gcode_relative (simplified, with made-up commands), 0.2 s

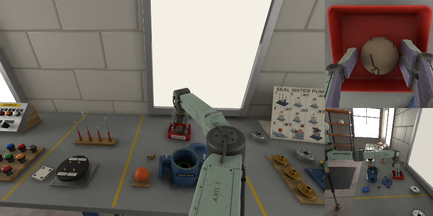R 957 -51 839, 22 -2 -97, -14 -99 -2, 64. Base. Camera 247 6 1367, 88 6 -48, 6 -100 0

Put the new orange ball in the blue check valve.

G91 G1 X0.0 Y-1.0 Z20.0 A0.0 B-0.5 C0.0 S64.1
